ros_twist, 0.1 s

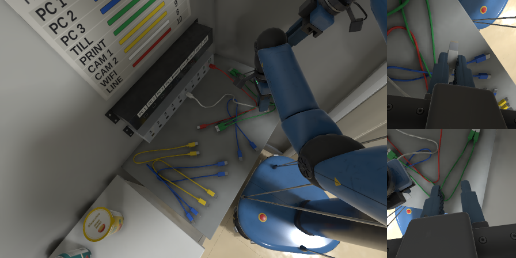R 384 -259 1056, 46 15 -87, 31 -95 0, 28. L 359 -112 908, -20 14 -97, -61 76 24, 13. Base. Camera 308 269 1464, 34 -29 -90, -81 -57 -13

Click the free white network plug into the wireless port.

right_twist: {linear: {x: 0.000, y: 0.000, z: 0.000}, angular: {x: 0.00, y: 0.00, z: 0.00}}
right_gripper: {position: 0.028}
left_twist: {linear: {x: 0.078, y: -0.005, z: 0.065}, angular: {x: 0.06, y: -0.50, z: 1.21}}
left_gripper: {position: 0.000}
cmd_vel: {linear: {x: 0.000, y: 0.000}, angular: {z: 0.00}}
